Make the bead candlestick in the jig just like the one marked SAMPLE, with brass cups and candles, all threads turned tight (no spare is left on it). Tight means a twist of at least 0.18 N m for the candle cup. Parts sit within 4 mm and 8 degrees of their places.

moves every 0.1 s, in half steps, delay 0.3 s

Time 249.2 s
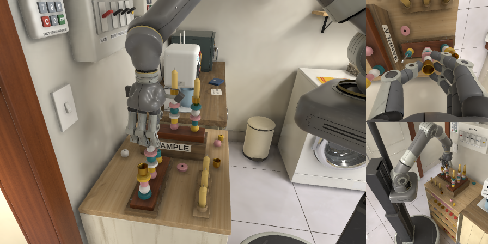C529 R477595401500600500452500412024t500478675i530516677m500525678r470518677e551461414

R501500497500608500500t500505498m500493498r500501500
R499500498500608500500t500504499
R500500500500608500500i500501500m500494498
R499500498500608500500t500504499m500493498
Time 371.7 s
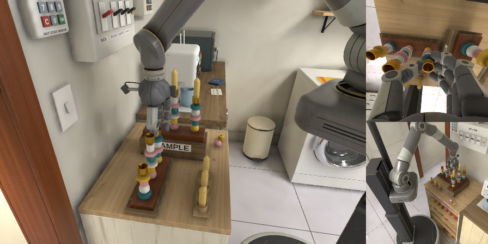C529 R479599419500600500539500592024t500479676i530517677m500526678r470518677e546466385

R501500502502592499500t500504499m500494499
R501500502502572499500
R501500502500540500500
Rt500505498m500493498
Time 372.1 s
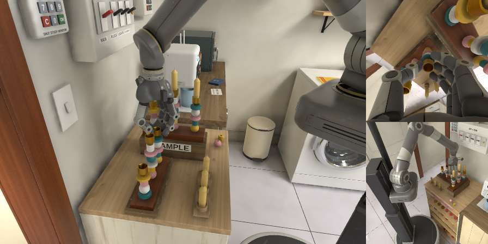C529 R479599420500600499590500544024t500478676i530518677m500526678r470518677e544470376

hold
hold
Rt500502499m500497499
Rt500500501m500500501
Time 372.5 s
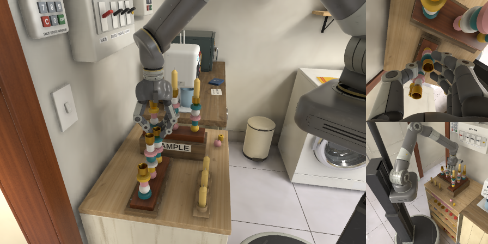C529 R479599420500600499598500519025t500478676i530518677m500526678r470519677e543472374

Rt500498500i500502500m500502500r500502500
Rt500497500i500503500m500503500r500503500
Rt500496499i500505500m500504499r500505500
Rt500493500i500507501m500505500r500506501
Ri500507501m500502500r500506501
Rt500496500m500499500
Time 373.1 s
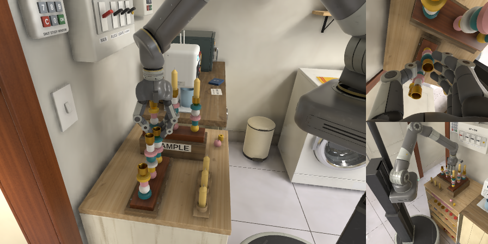C529 R479599420500600499598500520030t500475676i530521677m500528678r470522677e543472374

hold
Ri500502500r500502500
R500498500500486500500
R502498499500460500500
R502498499501436502500
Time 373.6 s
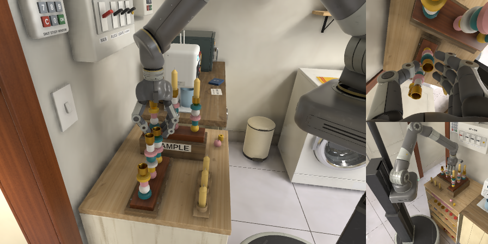C529 R479599420500600499598500520037t500470676i530527678m500529678r470527678e543472374

R502500499500416500500
R502498499500406500500
R500498500500404500500
R502498499498404501500
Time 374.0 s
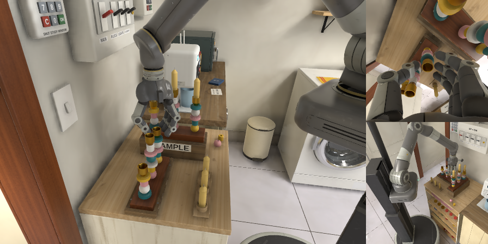C529 R479599420500600500584500554037t500469676i530528678m500529678r470528678e545468379

R502500499498404501500
R503500501500406500500
R503500501500406500500e505492531
R502498499500404500500
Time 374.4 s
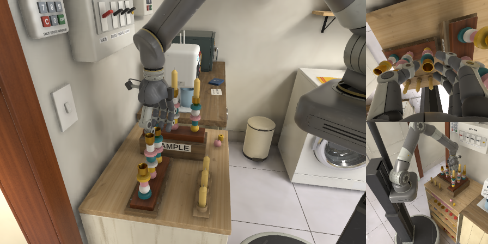C529 R480599420500600500524500597037t500469676i530528678m500529678r470528678e547464388

R503500501500404500500
R504500503499412498500
R501500502499426498500
R500498500498450501500
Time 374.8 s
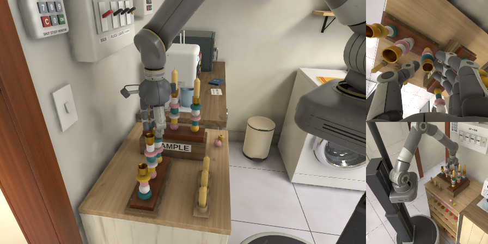C529 R480599419500600500451500587037t500469676i530528678m500529678r470528678e548462396

R500498500498480501500
R501500502500496500500
hold
hold
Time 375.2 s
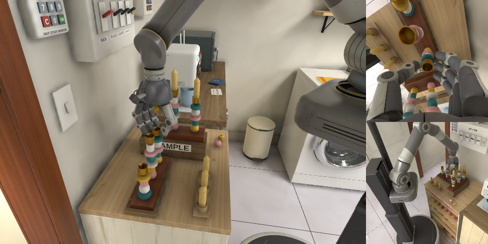C529 R480599420500600500416500555037t500469676i530528678m500529678r470528678e549461401

Rt500505500i500496500m500495500r500496500
hold
Rt500505500i500496500m500495500r500496500
Rt500505500i500496500m500495500r500496500
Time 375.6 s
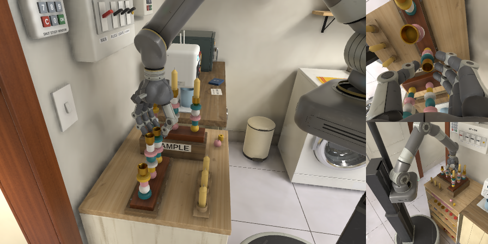C529 R480599420500600500416500554036t500469676i530528678m500529678r470528678e549461401

Ri500496500m500499500r500496500
Rt500501499i500501500m500498499r500501500
Rt500504499i500500499m500497499r500500499
Rt500507497i500498499m500494498r500499499
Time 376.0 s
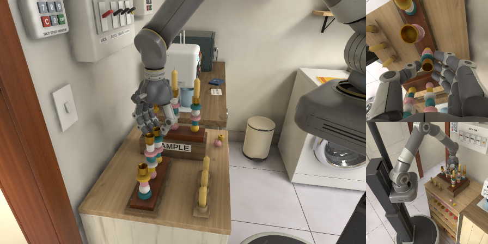C529 R480599420500600500416500555026t500475676i530523678m500525679r470524678e549461401

R502500499500508500500t500508497r500497499
R502500499500520500500t500508497i500496499m500493498r500496499
R500498500500522500500t500507498r500497500
Ri500498500m500492498
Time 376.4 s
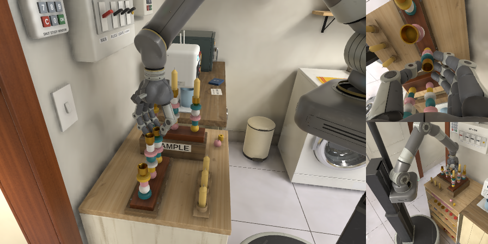C529 R480599420500600500419500559024t500477675i530521677m500525678r470522677e549461401

hold
Rt500507498r500499500
Ri500499500m500491498
hold
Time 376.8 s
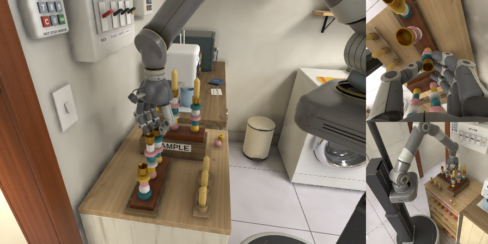C529 R480599420500600500423500564024t500478675i530518677m500525678r470519677e549462400

hold
hold
R500498500
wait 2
Rt500504499m500495499
Rt500500499m500499500
Rt500498500i500502500m500502500r500502500
Rt500497500i500503500m500503500r500503500
Rt500496500i500505500m500504500r500505500
Rt500495500i500507500m500504499r500506500
R500500500t500495500i500507501m500502499r500506501
Rm500500499r500505501
Ri500503501
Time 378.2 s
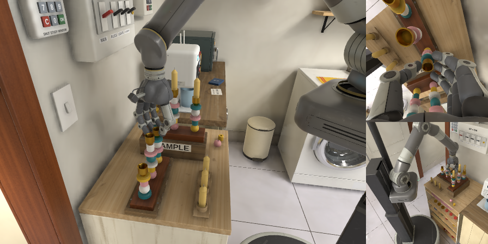C529 R480599420500600500423500564031t500474675i530522677m500528679r470522677e549461400

hold
R500500500500494500500
R500500500500480500500
R501500502500478500500i500501500
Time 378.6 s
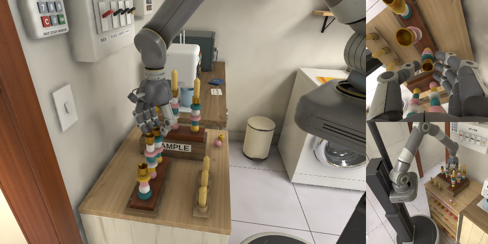C529 R480599420500600500423500564036t500470675i530527678m500529678r470527678e549462400

hold
R501500502500498500500
hold
hold
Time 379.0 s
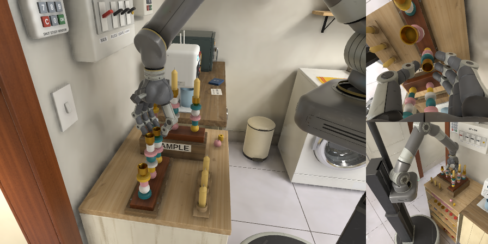C529 R480599420500600500416500555036t500470675i530528678m500529678r470528678e549461401

Rt500504500i500496500m500495500r500496500
hold
Ri500496500
Rt500504500i500496500m500495500r500496500
Rt500504500i500496500m500501500r500496500
R502498499t500500501i500501500m500499500r500501500
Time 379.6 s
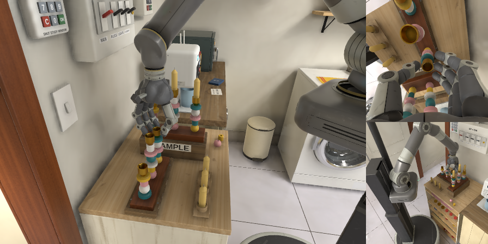C529 R480599420500600500416500555029t500473675i530525678m500525678r470524678e549461401

Rt500502499i500500499m500498499r500500499
R500500500t500506497i500499499m500495498r500499499
Rt500508497i500497499m500494498r500497499
Ri500496500m500494499r500497500
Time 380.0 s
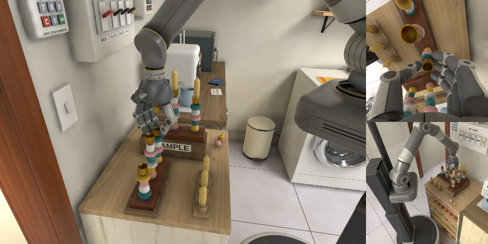C529 R480599420500600500416500555028t500475676i530523678m500526678r470523677e549461401

R500498500500506500500m500494499
R500498500500520500500r500498500
R500500500500522500500t500507498m500492498
hold
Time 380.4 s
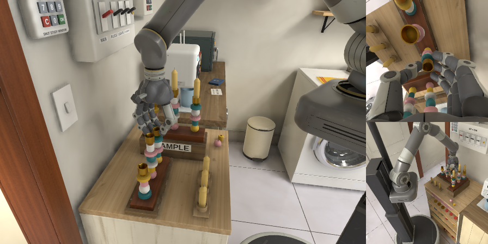C529 R480599420500600500417500556025t500477675i530520677m500525678r470520677e549461401

R500498500500502500500i500499499r500499499
hold
Ri500499500r500499500
Rt500503499m500496499
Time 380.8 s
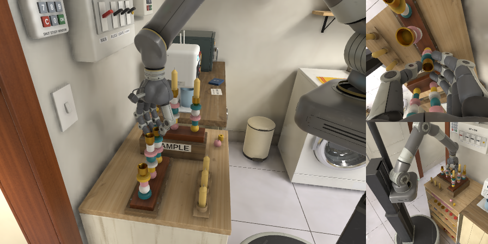C529 R480599420500600500423500564024t500478675i530518676m500525678r470518676e549461400

Rt500499500i500501501m500499500r500501501
Rt500498500i500502500m500502500r500502500
Rt500497500i500504500m500503500r500504500
R500500500t500497500i500505500m500504500r500505500
Rt500497500i500505500r500505500
Rt500497500i500505500m500501499r500505500
Rt500497501i500505501r500504501
Rt500497501r500504501
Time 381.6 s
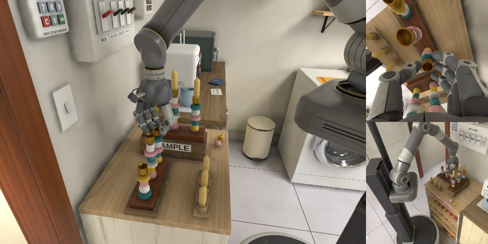C529 R480599420500600500423500564032t500474675i530523677m500529678r470523677e549462400

hold
R500500500500494500500m500500501
R500500500500480500500t500498500i500501500
R500500500500478500500
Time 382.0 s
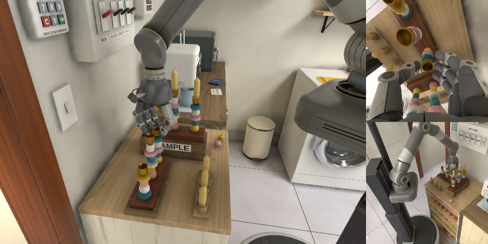C529 R480599420500600500423500564034t500471676i530527678m500529677r470527677e549462400

R501500502500488500500t500499500
hold
hold
hold
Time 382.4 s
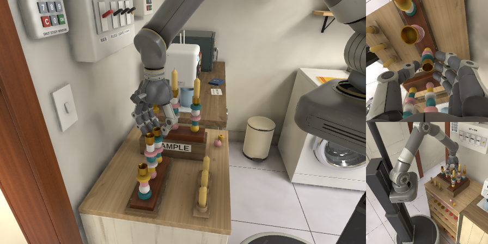C529 R480599420500600500416500554036t500469676i530528678m500529678r470528678e549461401

Rt500505500i500496500m500494499r500496500
hold
Rt500505500i500496500
Rt500505500i500496500m500501500r500496500
Rt500501500i500501500m500499500r500501500
Rt500503499i500499500m500498500r500500501
